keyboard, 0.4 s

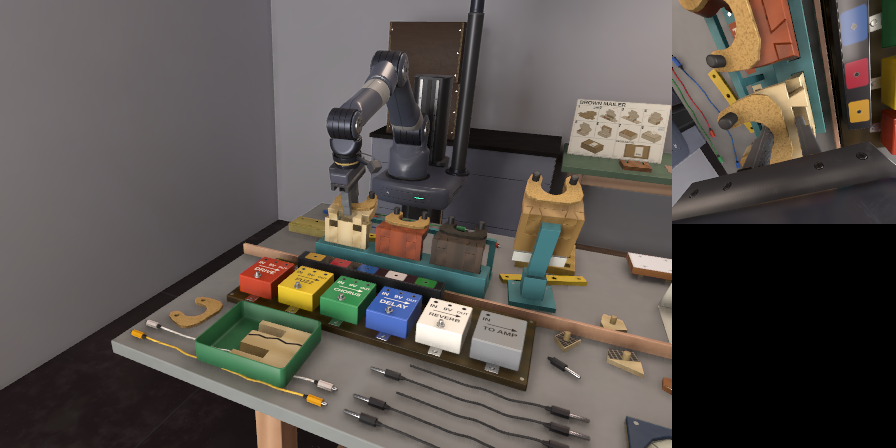R 44 413 1115, 10 98 20, -42 22 -88, 34. Base. Camera 578, 1 38 92, 100 -1 0

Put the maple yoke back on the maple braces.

> d2 f5 w6 k6 j3 x12
